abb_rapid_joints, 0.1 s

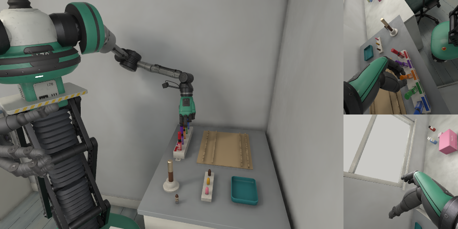R joints 0 0 4 121 36 -40 80, 536 -148 435, 59 79 17, 79 -53 -31, 96, tips 15 -12 123, 21 106 124, 4 106 125, -13 107 122, -28 104 102. L joints -27 49 22 94 72 -73 -65, 282 492 114, -18 22 -96, -62 73 28, 8, tips 18 -35 124, 24 -60 126, 6 -56 125, -9 -40 59, -21 -40 53. Torso joints 446. Base. Camera 931 -231 610, -65 64 -42, 71 70 -4
T_ROB_R: MoveAbsJ [0.1,-0.2,3.8,121.1,35.9,-39.8,80.0], vmax, fine, tool0;
T_ROB_R: g_MoveTo 96.0;
T_ROB_R: Set_thumb [15.0,-12.0,123.1];
T_ROB_R: Set_index [21.1,105.6,124.2];
T_ROB_R: Set_middle [4.0,106.2,125.3];
T_ROB_R: Set_ring [-12.5,106.7,121.6];
T_ROB_R: Set_little [-28.1,104.4,102.2];
T_ROB_L: MoveAbsJ [-27.1,49.0,22.1,93.7,72.2,-72.7,-65.4], vmax, fine, tool0;
T_ROB_L: g_MoveTo 8.3;
T_ROB_L: Set_thumb [18.4,-34.6,124.2];
T_ROB_L: Set_index [24.0,-59.7,126.0];
T_ROB_L: Set_middle [5.6,-56.1,124.8];
T_ROB_L: Set_ring [-9.5,-40.1,59.0];
T_ROB_L: Set_little [-21.0,-39.8,53.4];
Set_torso [445.7];
Set_base [0.0,0.0,0.0];

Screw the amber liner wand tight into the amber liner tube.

T_ROB_L: MoveAbsJ [-27.1,49.1,22.0,93.6,72.2,-72.9,-65.3], vmax, fine, tool0;
T_ROB_L: g_MoveTo 0.0;
T_ROB_L: Set_thumb [13.0,-39.7,122.1];
T_ROB_L: Set_index [22.9,-54.2,124.4];
T_ROB_L: Set_middle [6.4,-55.5,123.8];
T_ROB_L: Set_ring [-9.5,-40.6,57.8];
T_ROB_L: Set_little [-21.0,-40.7,51.6];
Set_base [0.0,0.1,0.0];
